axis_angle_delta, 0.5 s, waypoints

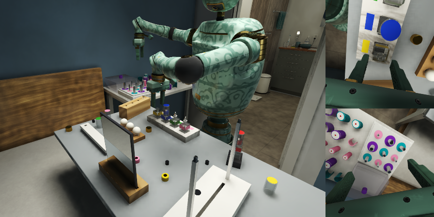R 377 -465 1056, -1 0 -100, 42 91 0, 110. L 389 25 903, 1 -1 -100, 91 41 1, 45. Base. Camera 645 887 1275, -29 -87 -41, -95 30 2

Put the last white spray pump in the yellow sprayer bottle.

right position: 0.0 0.0 0.0
left position: 1.6 -9.4 4.2; rotation: 0.46 0.89 0.02 0.2
base: 0.0 0.0 0.0
